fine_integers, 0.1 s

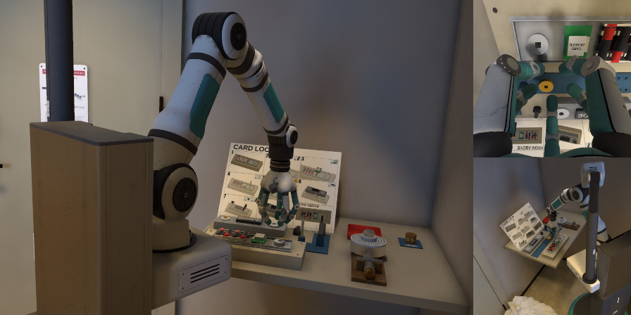R 547 103 109, 0 1 -100, 39 92 1, 45, tips 0 -30 146, 28 -10 146, 18 24 147, -18 25 147, -29 -10 147. Base. Camera -437 -701 528, 70 69 -19, 71 -70 5
54720,10306,10920,-6275,-30773,-229,4463,0,-2978,14603,2772,-983,14585,1820,2415,14700,-1831,2491,14669,-2913,-982,14693,0,0,0

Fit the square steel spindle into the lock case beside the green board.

60380,9178,10793,-6286,-30794,-124,4567,0,-3039,14640,2885,-980,14612,1835,2426,14701,-1813,2486,14674,-2932,-984,14693,14,-9,0
